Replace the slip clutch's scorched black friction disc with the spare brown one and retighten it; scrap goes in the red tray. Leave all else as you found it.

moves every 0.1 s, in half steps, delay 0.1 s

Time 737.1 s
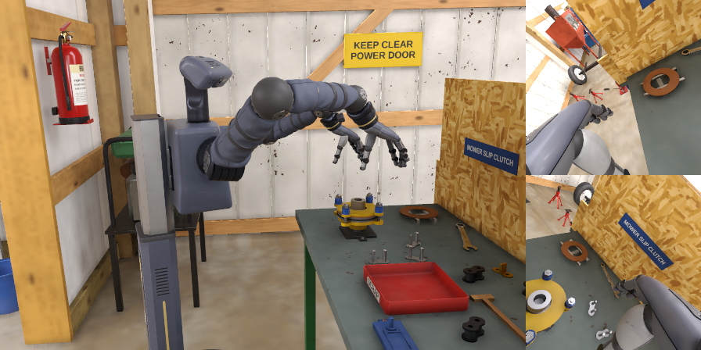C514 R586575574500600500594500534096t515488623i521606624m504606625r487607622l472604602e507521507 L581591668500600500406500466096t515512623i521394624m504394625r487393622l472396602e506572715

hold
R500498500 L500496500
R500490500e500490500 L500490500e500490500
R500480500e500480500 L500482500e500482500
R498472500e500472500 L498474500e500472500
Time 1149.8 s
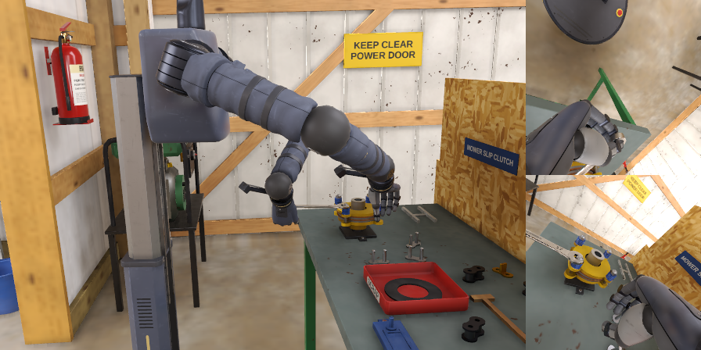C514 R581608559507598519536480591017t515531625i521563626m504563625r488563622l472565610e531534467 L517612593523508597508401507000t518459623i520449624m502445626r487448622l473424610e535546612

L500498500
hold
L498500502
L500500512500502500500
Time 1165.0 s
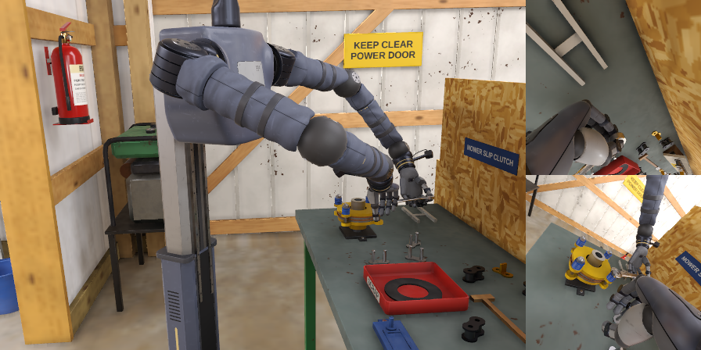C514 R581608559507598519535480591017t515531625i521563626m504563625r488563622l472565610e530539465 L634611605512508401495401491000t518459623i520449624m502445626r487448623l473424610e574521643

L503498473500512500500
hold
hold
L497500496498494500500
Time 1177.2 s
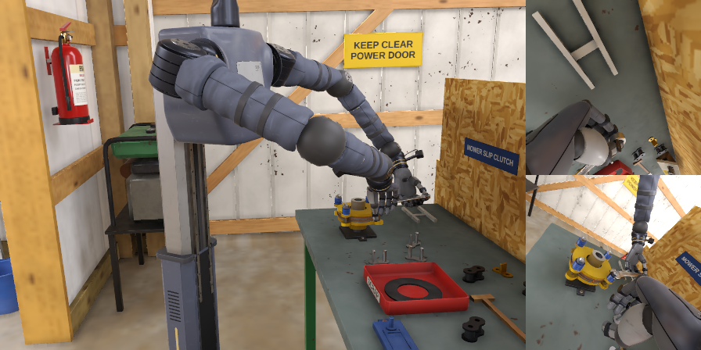C514 R580608559507598519535480591017t515531625i521563626m504563625r488563622l472565610e529539465 L632612611524508403495401490000t517459623i520449624m502445626r487448623l473424610e567521650

R501500496 L509498476498508500500
R501500496 L509498476500508500500
L508498478500508500500
L507498482500508500500
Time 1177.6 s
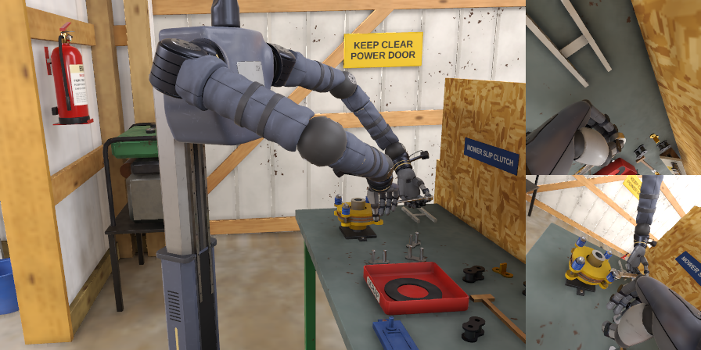C514 R581608559507598520536479591017t515531625i521563626m504563625r488563622l472565610e529539465 L633612608519508402495401491000t517459623i520449624m502445626r487448622l473424610e570522647

L506498480498508500500
L506498480498508502500
L507498476498508502500
L507498476500508500500
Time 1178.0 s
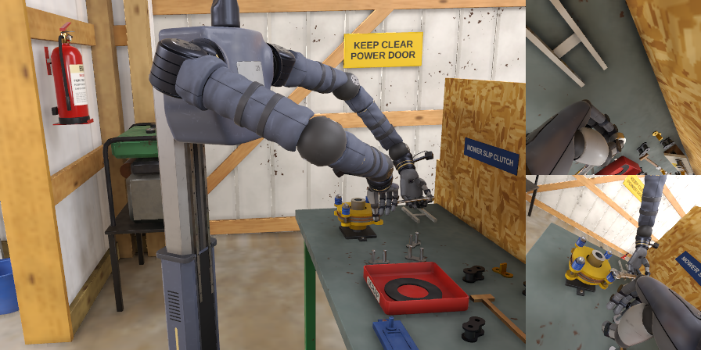C514 R581608559507598519535480591017t515531625i521563626m504563625r488563622l472565610e529539465 L634612606514508401495401491000t517459623i520449624m502445626r487448623l473424610e572523644

L507496474500508500500
L508496470498508500500
L501500496500500500500
L497500507500498500500
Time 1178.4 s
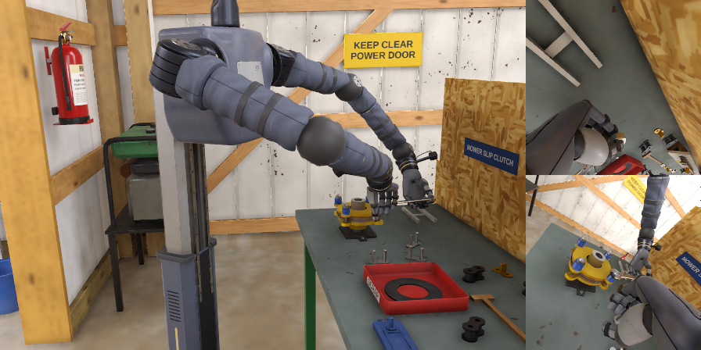C514 R580608559507598519535480591017t515531625i521563626m504563625r488563622l472565610e529539465 L635612604509508401494401491000t517459623i520449624m502445626r487448623l473424610e574524642

L499498504
L498498502
R499500504
L498500502
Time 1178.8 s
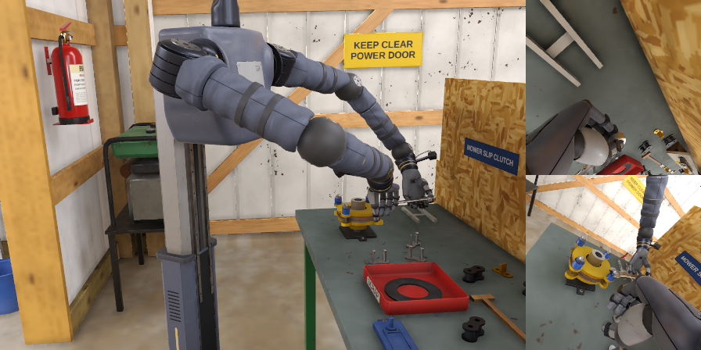C514 R581608559507598520536479591017t515531625i521563626m504563625r488563622l472565610e529539465 L634612605510508401494401491000t518459623i520449624m502445626r487448623l473424610e574524642

hold
L500498492498504502500
L503498485498506502500
L504498479500508502500
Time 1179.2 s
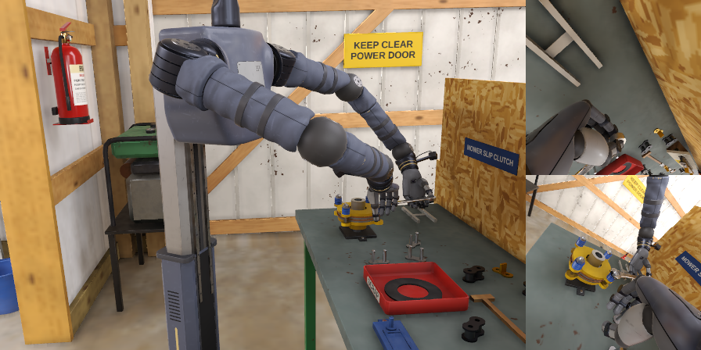C514 R581608559506598520536479591017t515531625i521563626m504563625r488563622l472565610e529539465 L635612604509508401495400492000t518459623i520449624m502445626r487448623l473424610e574524642

L505498476500508502500
L503498477
R501500494 L502498479
L502496479498502500500
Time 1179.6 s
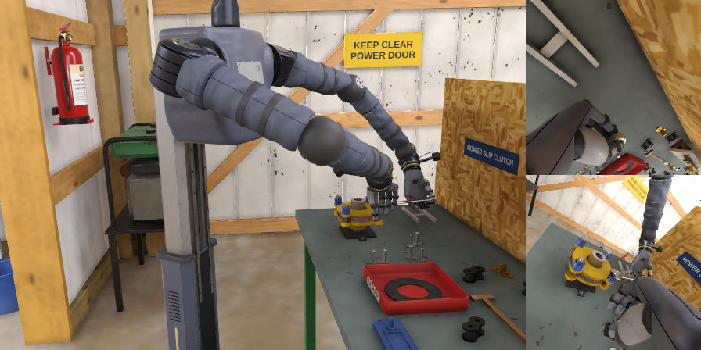C514 R580608560506598519535480591017t515531625i521563626m504563625r488563622l472565610e530539465 L635612604506508401495401491000t518459623i520449624m502445626r487448623l473424610e575525640

hold
hold
hold
L503498477498504500500
L504496471498508500500
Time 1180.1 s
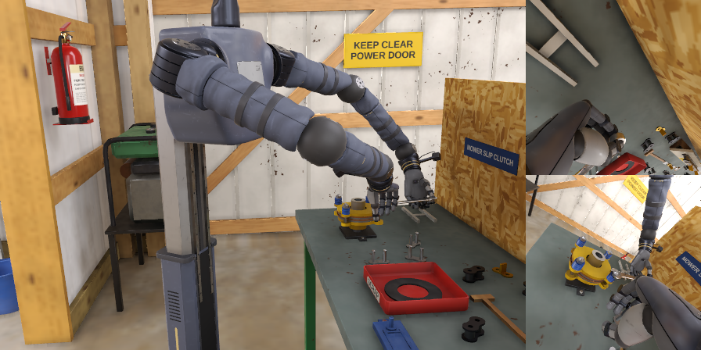C514 R581608560507598519535480591017t515531625i521563626m504563625r488563622l472565610e529539465 L635612603506508400495400492000t518459623i520449624m502445626r487448623l473424610e575525639

L505496466498508500500
hold
L503496473500504500500
hold
